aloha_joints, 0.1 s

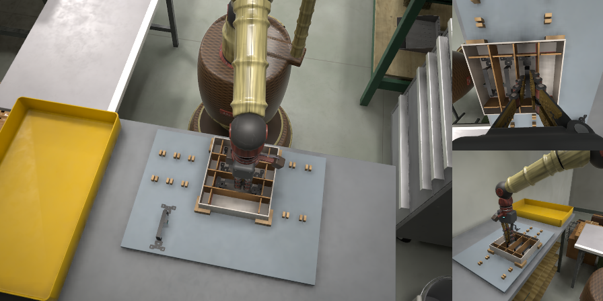R joints -19 14 18 85 0 63 99, 595 199 904, -1 0 -100, 99 17 -1, 10. Torso joints 22. Base. Camera 1030 310 1935, -44 -16 -88, -36 93 0
[-0.336, 0.253, 0.306, 1.488, 0.006, 1.098, 1.733, 0.07, 0.022, 0.000, 0.000, 0.000]

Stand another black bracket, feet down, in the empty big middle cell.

[-0.335, 0.253, 0.317, 1.499, 0.006, 1.073, 1.733, 0.00, 0.022, 0.000, 0.000, 0.000]
